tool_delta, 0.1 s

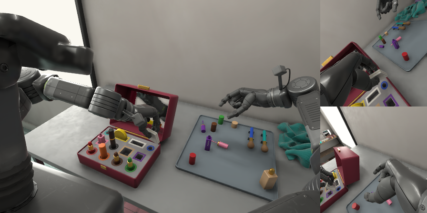R 229 366 565, -78 62 -9, -11 0 99, 39, tips 15 10 125, 15 84 125, 7 43 74, -10 40 66, -21 39 59. L -29 432 521, 18 98 10, -66 19 -73, 8, tips 15 -34 124, 24 -57 126, 6 -58 126, -10 -42 56, -22 -41 51. Base. Camera 559, 0 53 85, 100 0 0

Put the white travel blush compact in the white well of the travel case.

R500500500500500500501t500500500i500501500m500500500r500500500l501500499 L470509505489494485492t501487496i498507497m500507497r500501500l500500500 B500500500
